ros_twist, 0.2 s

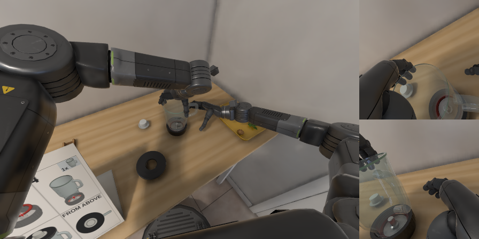R 491 -153 54, -15 85 -50, 95 26 16, 96, tips 15 -25 116, 21 119 116, 4 120 118, -12 119 114, -28 116 93. L 473 -74 152, 2 -1 -100, -83 -55 -1, 96, tips 16 9 123, 21 -115 118, 4 -111 125, -12 -106 122, -28 -103 103. Base. Head -10 49. Camera 71 -17 544, 64 -11 -76, -17 -99 0

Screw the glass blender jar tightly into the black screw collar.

right_twist: {linear: {x: -0.021, y: 0.152, z: -0.072}, angular: {x: 0.00, y: 0.00, z: 0.00}}
right_gripper: {position: 0.096}
right_thumb: {thumb_x: 0.000, thumb_y: 0.000, thumb_z: 0.000}
right_index: {index_x: 0.000, index_y: 0.000, index_z: 0.000}
right_middle: {middle_x: 0.000, middle_y: 0.000, middle_z: 0.000}
right_ring: {ring_x: 0.000, ring_y: 0.000, ring_z: 0.000}
right_little: {little_x: 0.000, little_y: 0.000, little_z: 0.000}
left_twist: {linear: {x: 0.001, y: 0.020, z: -0.002}, angular: {x: -0.01, y: 0.01, z: -2.11}}
left_gripper: {position: 0.092}
left_thumb: {thumb_x: 0.000, thumb_y: 0.000, thumb_z: 0.000}
left_index: {index_x: 0.000, index_y: 0.000, index_z: 0.000}
left_middle: {middle_x: 0.000, middle_y: 0.000, middle_z: 0.000}
left_ring: {ring_x: 0.000, ring_y: 0.000, ring_z: 0.000}
left_little: {little_x: 0.000, little_y: 0.000, little_z: 0.000}
cmd_vel: {linear: {x: 0.000, y: 0.000}, angular: {z: 0.00}}
head: {pan: 0.00, tilt: 0.00}
